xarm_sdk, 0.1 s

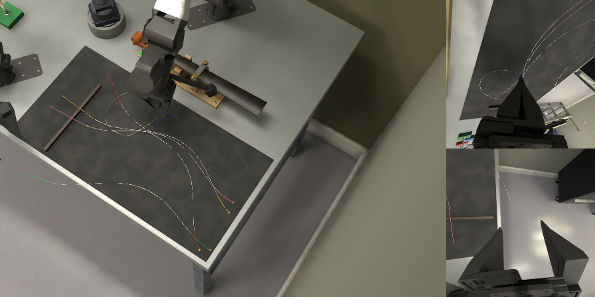R 317 -308 110, 54 11 -84, 66 -67 34, 75. L 337 51 51, 16 -34 -92, 79 -51 33, 0. Camera 932 -60 1290, -35 16 -92, 35 93 3
right.set_servo_cartesian([316.9, -307.7, 110.4, 158.0, -25.4, 54.7])
right.set_gripper_position(850)
left.set_servo_cartesian([336.9, 51.1, 51.5, 160.3, 10.9, 53.4])
left.set_gripper_position(0)

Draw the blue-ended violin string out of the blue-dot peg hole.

right.set_servo_cartesian([316.9, -307.6, 110.4, 158.0, -25.4, 54.7])
left.set_servo_cartesian([341.7, 47.5, 38.8, 159.5, 9.7, 48.0])
